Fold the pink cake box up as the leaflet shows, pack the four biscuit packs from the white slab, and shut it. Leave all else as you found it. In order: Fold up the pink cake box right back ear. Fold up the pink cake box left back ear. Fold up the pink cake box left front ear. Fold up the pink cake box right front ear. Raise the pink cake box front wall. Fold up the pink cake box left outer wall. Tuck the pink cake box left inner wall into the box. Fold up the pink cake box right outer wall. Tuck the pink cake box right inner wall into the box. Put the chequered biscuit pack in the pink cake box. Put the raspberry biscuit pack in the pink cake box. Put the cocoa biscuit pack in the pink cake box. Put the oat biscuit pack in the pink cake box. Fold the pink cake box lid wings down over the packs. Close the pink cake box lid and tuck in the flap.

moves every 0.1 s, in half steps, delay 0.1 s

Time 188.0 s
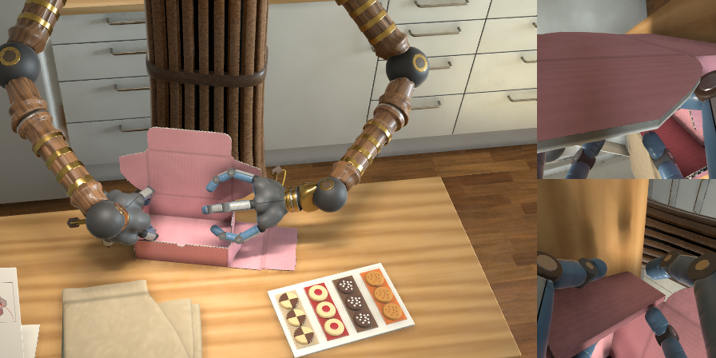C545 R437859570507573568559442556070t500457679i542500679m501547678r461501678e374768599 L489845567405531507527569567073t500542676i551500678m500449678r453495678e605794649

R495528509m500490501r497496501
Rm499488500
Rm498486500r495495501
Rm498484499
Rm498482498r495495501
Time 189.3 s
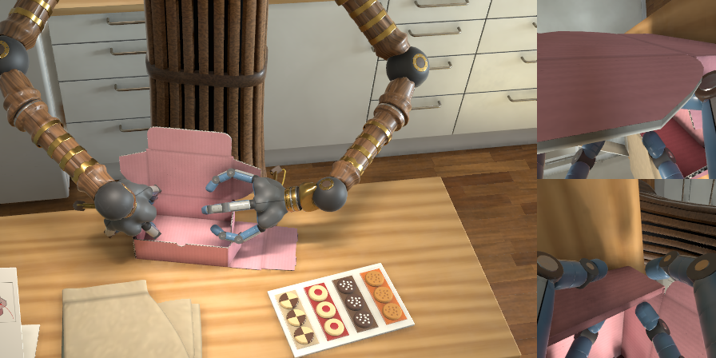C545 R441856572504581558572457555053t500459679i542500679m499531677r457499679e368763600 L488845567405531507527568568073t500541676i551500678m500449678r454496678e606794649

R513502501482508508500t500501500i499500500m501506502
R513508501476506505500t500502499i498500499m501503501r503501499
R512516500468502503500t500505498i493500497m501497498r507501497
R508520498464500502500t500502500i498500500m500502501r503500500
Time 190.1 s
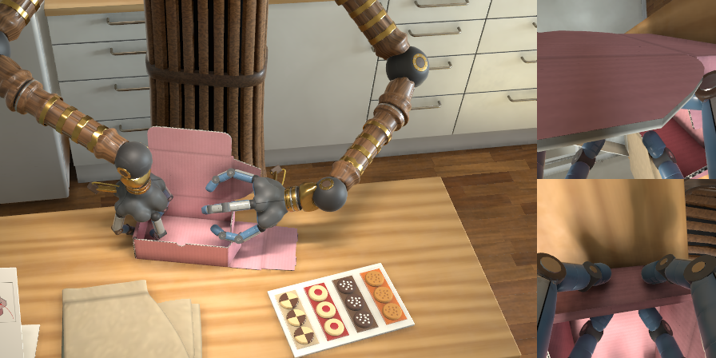C545 R445864569499599516576490565049t500464677i535500677m500533677r466500677e358759603 L488845567405531507527568568073t500541676i551500678m500449678r454496678e606794649

R500522500469500501500t500497502e484506512
R499518502479500500500e492506507
R499508502491500499500
hold
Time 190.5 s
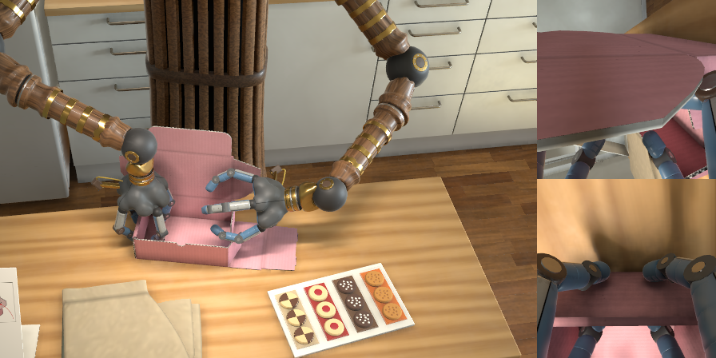C545 R445867569499600500576501566058t500461679i538500679m500539679r462500679e355760605 L488845567405531506527568568073t500541676i551500678m500449678r454496678e606794649

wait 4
R497500501
hold
hold
R500502500
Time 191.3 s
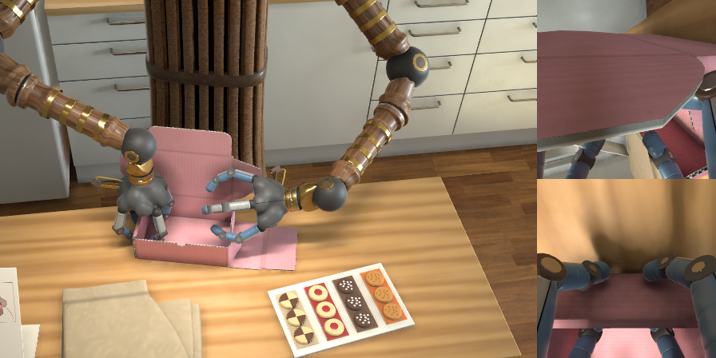C545 R445867569499600500576501565058t500461679i538500679m500539679r462500679e355760605 L488845567405531506527568568073t500541676i551500678m500449678r454496678e606794649

R500510500
R499522502 L496512507
R499526502 L498492496
R499524502 L504470489499500506500t500505502i492500499m500509499r499504500e496498491
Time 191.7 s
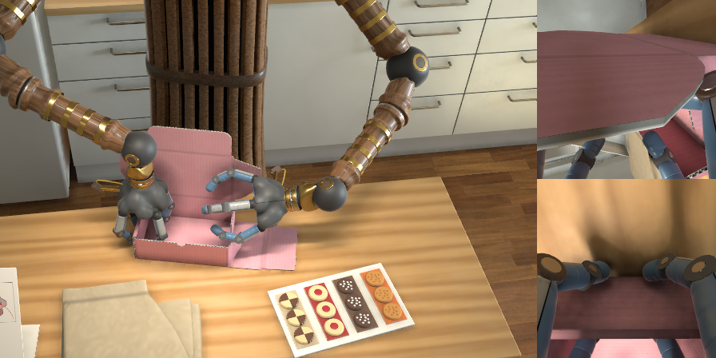C545 R445871569500600500576500566057t500461679i538500679m501538678r462499678e356762605 L489845567405531507527568568079t500547677i551500678m500449678r452499678e606794649

R496520502 L524470486487504502500t500492499i482500496m500519496r512501497e507486492
Rr497502502 L544482488477508496500t500480495i471500491m500529491r525500492e514482496
Rm498503502 L553494489473510491500t500501501i502500501m500497501r499500501e517480498
Rm497503503r497502503 L554496490472512489500t500503502i506500504m500494504r496500503
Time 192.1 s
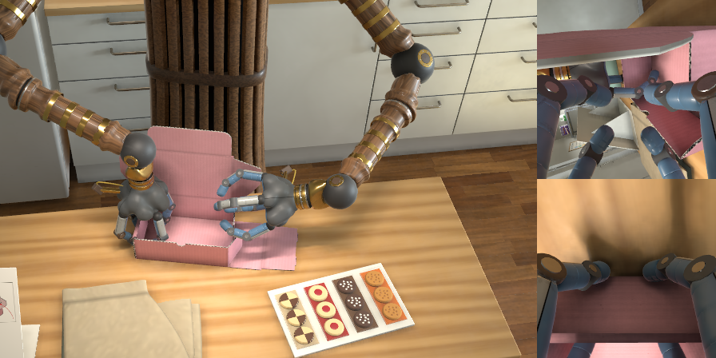C545 R445871569501600500575499566056t500461679i538500679m502537677r463499677e355762606 L497841564406534507532576556047t500536675i530500673m500470673r467500674e609789648

Rr496503503 L554494490473512487500t500500504i505500506m500495506r497500505
Rm497504503 L552494490475512488500t500491501i493500502m500507502r508500502
Rm496504503r495503503 L542498494474512490500t500489500i489500500m500511500r511500500
L532500496473514491500t500487500i487500500m500512500r513500500e511484497
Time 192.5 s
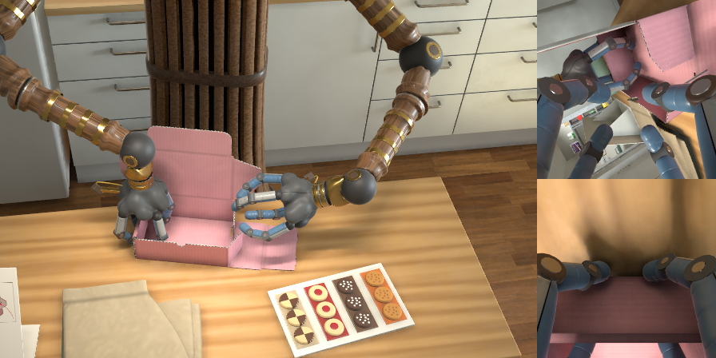C545 R445871568501600500575499566057t500461679i538500679m502537678r463499678e355762606 L509840562410544507543583536048t500534679i534500679m500466679r465500679e613785649

Rm496504503r494503504 L524500498474512492500t500488500i488500500m500512500r513500500e508486493
Rm496505503 L512500500486508497500t500488500i488500500m500512500r512500500
Rm495505503r494504504 Lt500492499i492500498m500508498r509500498
Rm495505503r493504504 Lt500489495i483500492m500516492r516500492
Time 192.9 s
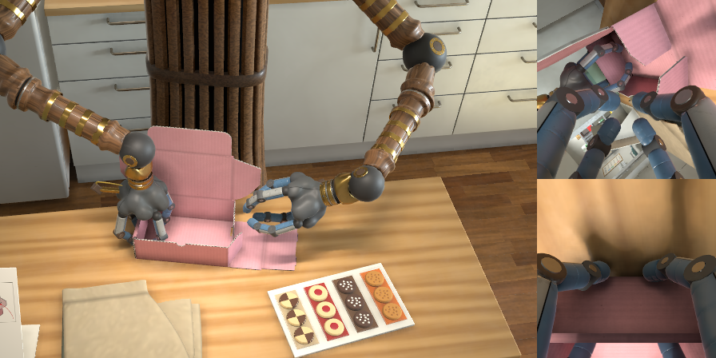C545 R445871568501600500575499566057t500461679i538500679m501538678r463500678e355762606 L512841561412547507547585523021t500520679i520500679m500479679r479500679e615784649

R497500501500500500500 Lt500482489i473500483m500527483r527500483
Rr492503503 Lt500480487i471500480m500529480r529500480
Lt500486491i478500485m500522486r521500486
R501504503m499501501 Li480500486m500520486
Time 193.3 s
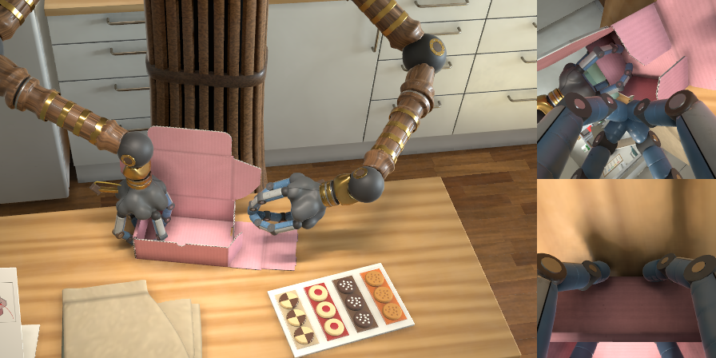C545 R445870568502600500575499566060t500461679i538500679m498541680r460502680e354762607 L512841561412547508548585524001t500511674i509501673m500490673r491501673e615784649

Rm500501500r495500501 Lm499519486r519500487
Rm500501500r496500501 Lt500508505i509500506m499491506r490500506
Rm500501500 Lt500509504i510501505m498490505r490501505
Rm500501500r497500501 Lt500506502i507501503m499493503r493501503
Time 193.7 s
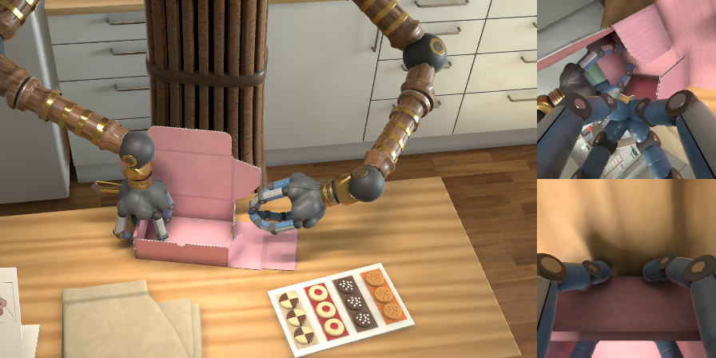C545 R445870568502600500575499566059t500461679i538500679m498540680r460502680e354762606 L512841561412547507547585524012t500517677i514501676m499486676r485501676e615784649

Rm500501500r497499501 L499498502498500499500t500502501i506500502m500495502r495500502
R498510503501500503500m501500500 L502498501492504498500t500493497i491500496m501509496r508500496
R497518505500500504500r497499500 L506500501486508497500t500485492i479499488m501521488r520499488
L509502501480512498500t500480487i470499480m500529480r529499480
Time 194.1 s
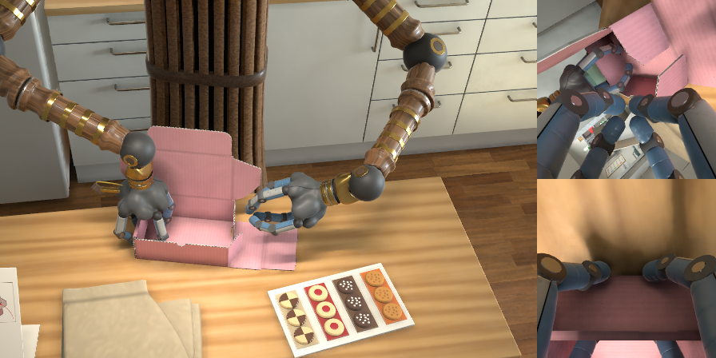C545 R446871568501600499575500566058t500461679i538500679m499539678r460500679e355762606 L513841561413549507549585517004t500513675i511501675m499489674r488501674e615783650

Rm501501501r497500501 L509504501474514497500t500487492i480500486m500519487r520499487
Rr498500501 L508504502472516496500t500494496i489499493m500510493r510500494
R494516503 L508502502473516494500t500501500i498499499m501501499r501500499e502496497
Rr499500502 L508502502472516496500t500506503i506499503m500493503r493500503e503494495
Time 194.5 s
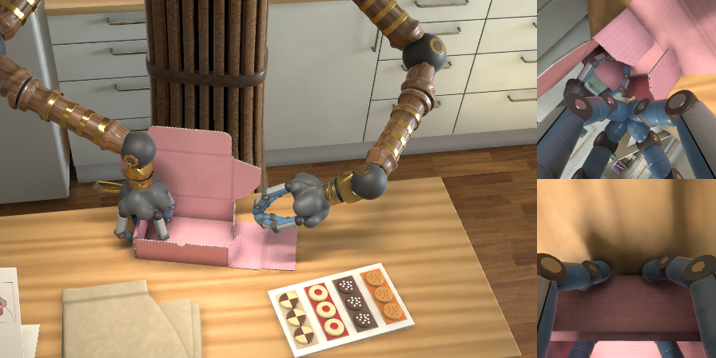C545 R446871568501600499575499566058t500461679i539500679m499538678r460500678e355763606 L516842561415553507552585494003t500513675i510501674m499490674r489501674e615784651

Rm502502502 L506504501474516497500i506499503m500494503
L505504503474516497500
Rm502502502r499500502 L504504505472518496500t500494496i491500494m500509495r509500495
L504506505472518496500t500485491i478500486m500522486r522499487
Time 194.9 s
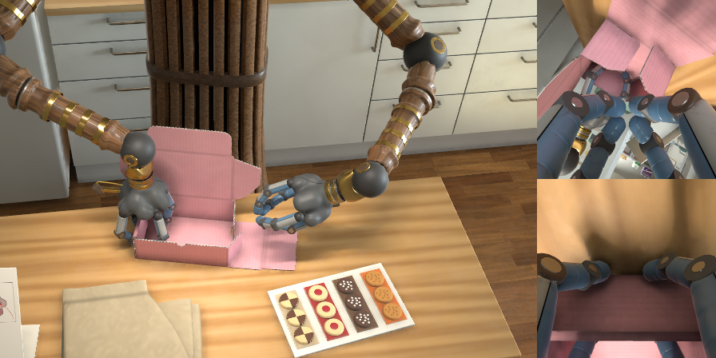C545 R446871568502600499575499566058t500461679i539500679m499539678r460500679e354763606 L518843562417556507552580470011t500516676i514500676m499486676r485502675e615784652

R494516503501500505500m502502502r499500502 L502508504475516495500t500482489i474500482m500526482r526499483
L501510505475516495500t500488493i482500488m501518488r518499488e500500500
L500512507474518497500t500494497i491500494m500510494r509500494
Rt500500499m502502502r499500502 L500516507474518497500t500501500i499500499m500501499r501500499
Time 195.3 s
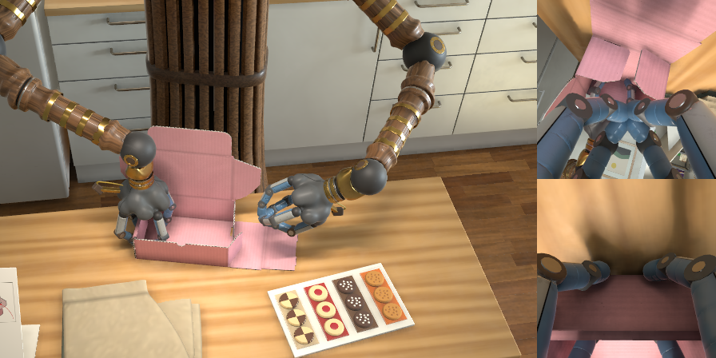C545 R446871568501600499576499566058t500461679i539500679m500539678r461500679e355763606 L519846562420560506548571448003t500512674i509501673m499490673r490501673e615785653

L498520508475518495500t500506503i507500504m500493504r493500504
L495530509475518495500i507501503m500494503
Rm502502502 L491540508475518495500e489512499
L486560508482512495500t500493497i491500495m500509495r509500495e482518495
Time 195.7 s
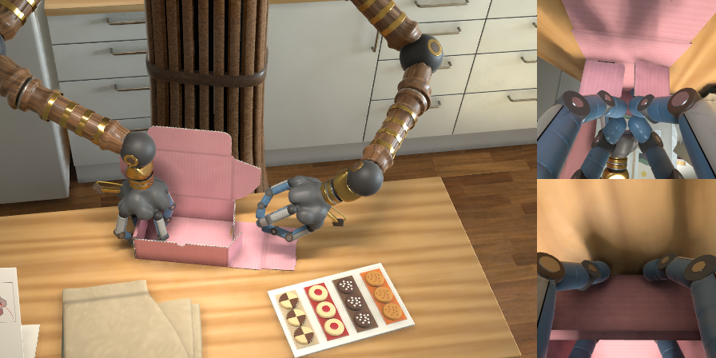C545 R446871568501600499576499566058t500461678i539500679m500539679r461500679e355763606 L518853564423563506542557430014t500518677i515501676m499484676r484502676e613788654

Rr499500501 L483572506490506497500t500484491i478499486m500522486r522500486e474528492
Rt500501500 L486548504t500482488i474499482m500526482r526499482
Lt500488492i482500488m500518488r518499488
L499500502t500494496i491500494m501509494r509500494
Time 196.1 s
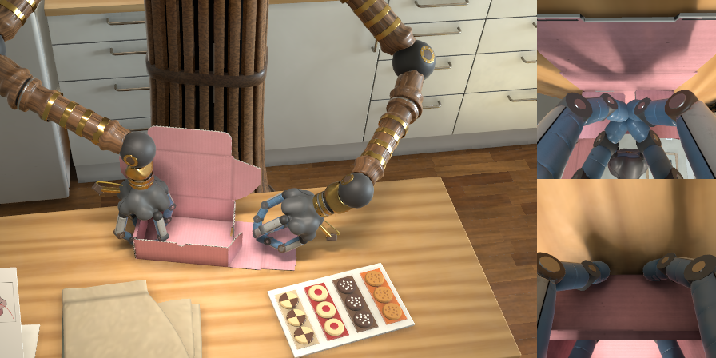C545 R446871568502600499576499566058t500461678i539500679m500539679r461500679e355763606 L516863564423564505540554426002t500512674i509501673m499490673r490502673e610792654

Lt500501500i499500500m501501499r501500499
Rt500501500 Lt500506503i507500504m501493504r492500504
Rt500501501i499501499r500499501 L497498501
L496496500m501495502
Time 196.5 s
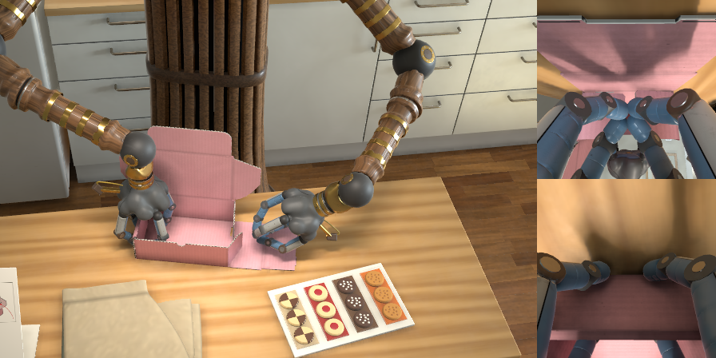C545 R446871568501600499576499565058t500461679i539500679m500539679r461500679e355763606 L516863565423564505540554426012t500517677i514501676m500485676r485502676e610792654

Lt500493496i491500494m500509494r509500494
L496498500t500484491i478500486m500522486r522499486
Lt500482488i474500482m500526482r526499482
Rt500500499m502503502 Lt500488492i482500488m500518488r518499488
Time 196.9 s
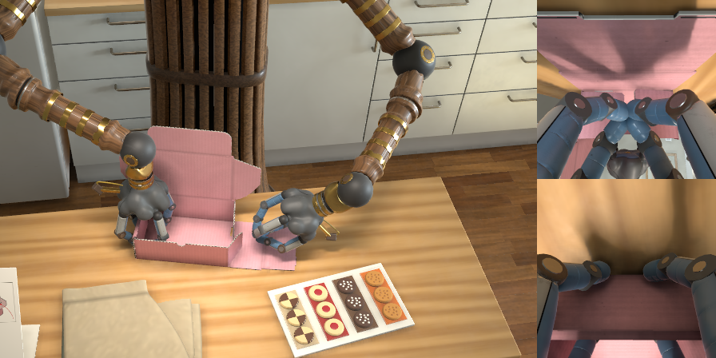C545 R446871568501600499576499566058t500461679i539500678m500539679r461500679e355763606 L515863564423564505540554426002t500512674i509501673m500491673r490502673e610792654

Lt500495496i491500494m500509494r509500494
Ri499501500 Lt500501500i499500500m500501500r501500500
Lt500506503i507500504m500493504r492500504
Lm499493504r493500504
hold
Lt500496498i495500497m500505497r506500497
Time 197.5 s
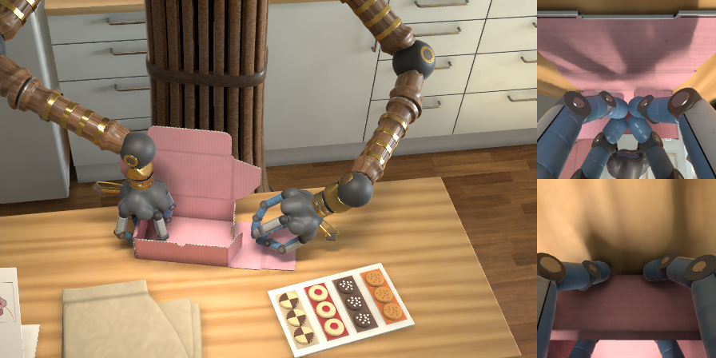C545 R446871568502600499576499566058t500461679i539500679m500539679r461500679e355763606 L515863564423564505540554426014t500518677i515501676m499485676r484502676e610792654

Lt500487492i482499488m501519488r519499488
Lt500481488i473499481m501527481r527499481
Ri499500500 Lt500485491i479499486m500521486r521499486
Lt500492496i488500493m500512493r511499493
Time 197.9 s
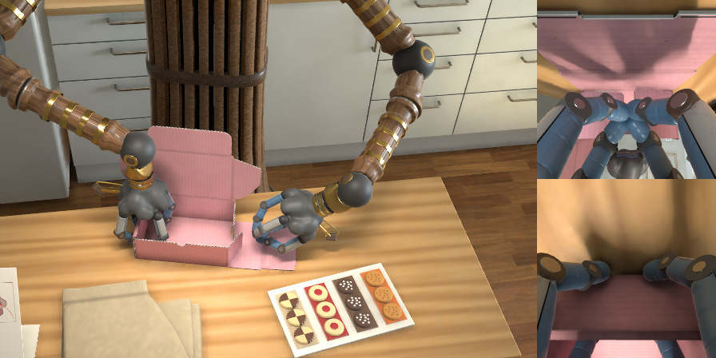C545 R446871568502600499575499566058t500461679i539500679m500539679r461500679e355763606 L515863564423564505540554426003t500512674i509501673m499490673r490502673e610792654

Lt500499499i497500498m500503498r503500498
Lt500505502i505501503m499495503r494500503
Lt500506502i507501503m499493503r493500503
Lt500504502r494500503
Lt500499500i499500500m500501500r501500500
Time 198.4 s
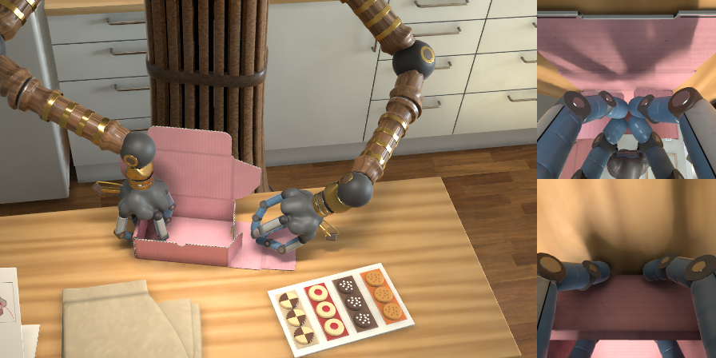C545 R446871568501600499576499566058t500461679i539500679m500539679r461500679e355763606 L515863564423564505540554426014t500518677i515502676m498484676r484502676e610792654

Lt500489495i485499492m501515492r515500492
Rr500498500 Lt500481489i474499483m501526483r526499483
Lt500483490i477500484m500524484r523499484
Ri498501500 Lt500490493i485500489m500516489r515499490
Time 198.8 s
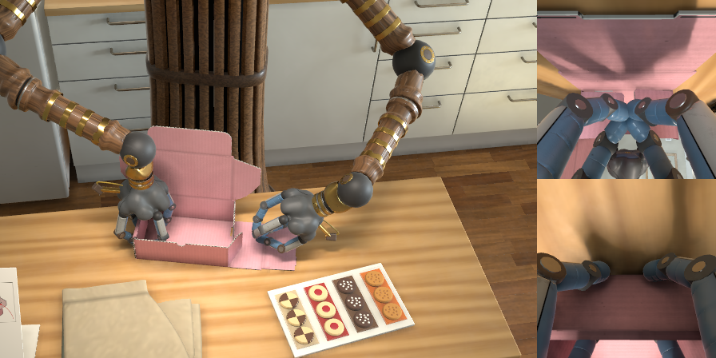C545 R446871568501600500575499566058t500461679i539500679m500538679r461500679e355763606 L515863564423564505540554426002t500512675i509501673m499490673r490502673e610792654

Lt500496497i493500495m501507495r506499496
Rt500501500m503504503 Lt500502501i502499501m501498501r498500501
Ri499501500r501499501 Lt500506503i507499504m501493504r493500504
Lm501494503r493500503
Lt500501501i502500501m501498501r498500501
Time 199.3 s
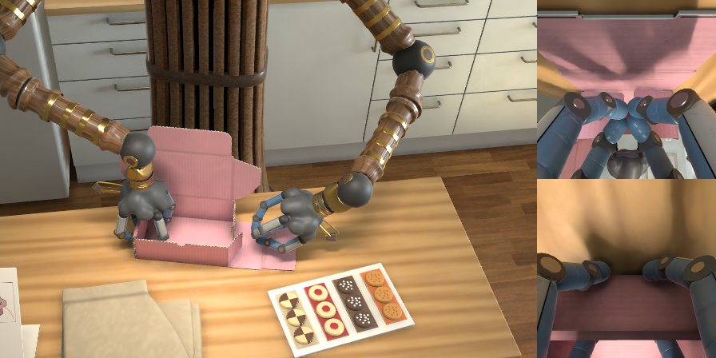C545 R446871568501600500575499566058t500461679i539500679m500538679r461500679e355763606 L515863564423564505540554426013t500518677i514500676m500485676r485502676e610792654

Lt500491495i487500492m500513492r513500493
Lt500482489i475500483m500525483r525499484
Lt500483489i476500483m500524483r524499483
Ri499501499 Lt500491494i487499491m501514491r513499491
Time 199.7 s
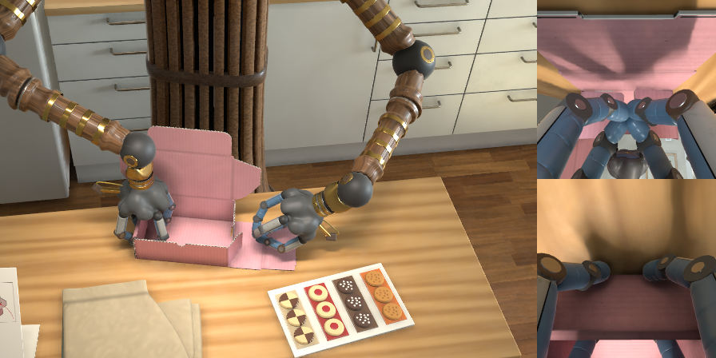C545 R446871568501600500575499566058t500461679i539500679m500538679r461500679e355763606 L515863564423564505540554426003t500513674i509501673m499490673r490502673e610792654

Lt500497498i495500497m500505497r505499497
Lt500503502i504500502m500497502r496500502
Rr501498501 Lt500506503i507500504m500493504r493500504
Lm500494503
Lt500501500i501500500m500499500r499500500
Rm503505502 Lt500490495i487500492m500514492r513499492
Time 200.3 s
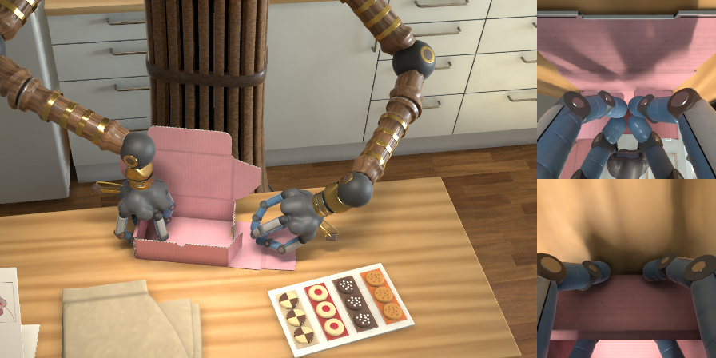C545 R446871568502600500575499566058t500461679i539500679m500538679r461500679e355763606 L515863564423564505540554426015t500518677i515501677m499484677r484502677e610792654

Lt500482489i475500483m500525483r525499483
Lt500483489i476500483m500524483r523499483
Lt500490493i485500490m501516489r515499490
Lt500496498i494500496m501507496r506500497
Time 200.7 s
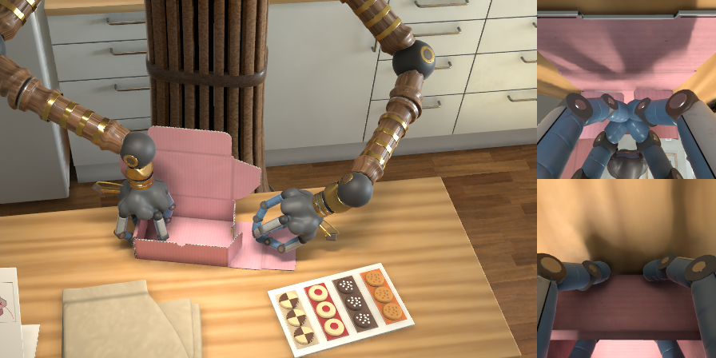C545 R446871568502600499575499566058t500461679i539500679m500539679r461500679e355763606 L515863564423564505540554426003t500513675i509501673m499490673r491502673e610792654

Rr501498500 Lt500502501i502500501m500499501r498500502
Lt500506503i507501504m500493504r492500504
Lm500494503
Lt500501500i502500501m500498500r497500501
Lt500490494i487500492m500513492r513500492
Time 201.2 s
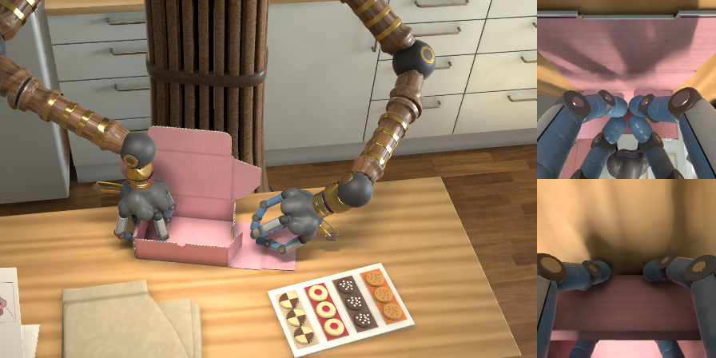C545 R446871568501600500575499566058t500461679i539500679m500539679r461500679e355763606 L515863564423564505540554426014t500518677i515502676m500484676r484502676e610792654

Lt500482489i476499483m500525483r525500483
Ri499500500 Lt500483490i476500483m500524484r524499483
Rt500500499 Lt500490494i485500490m500515490r515499490
Lt500496498i493499496m500507496r506500496
Lt500502501i502499501m499498501r498500501
Rm503505503 Lt500506503i507499504m499493504r493500504
